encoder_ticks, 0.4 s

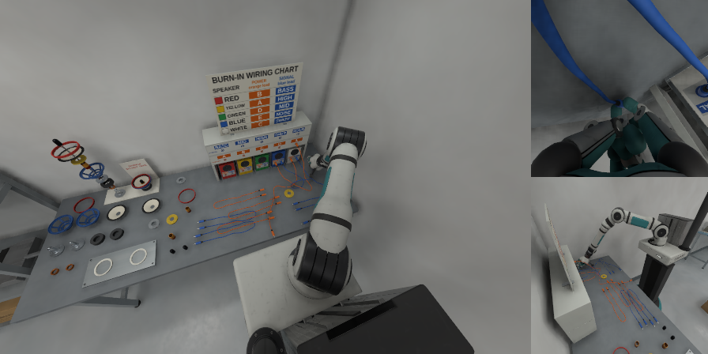R joints 40 70 79 -77 -18 54, 671 -407 12, 62 -12 -78, 76 -15 63, 24, tips 0 36 65, -15 13 84, 10 7 142, -11 6 141, 15 3 79. Torso joints 780. Base. Camera 14 159 919, 57 -20 -80, -33 -94 0
2499,2841,2944,1168,1843,2659,24,0,36,65,-15,13,84,10,7,142,-11,6,141,15,3,79,780,0,0,2048

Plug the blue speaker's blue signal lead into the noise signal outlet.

2504,2724,3037,1087,1840,2743,9,0,33,91,6,-2,24,-8,2,131,7,2,132,-5,5,20,780,0,0,2048
